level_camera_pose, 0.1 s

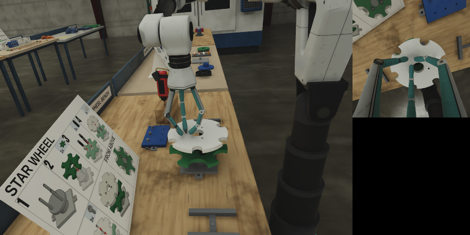R -3 377 648, 0 100 0, 82 0 57, 20, tips 0 -17 200, 14 9 199, -14 9 199. Base. Camera 515, -4 45 89, 100 9 0
R499594412500600500582500557020t500500500i500500500m500500500 B500500500

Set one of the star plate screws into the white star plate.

R499594411500600500582500557020m501500500
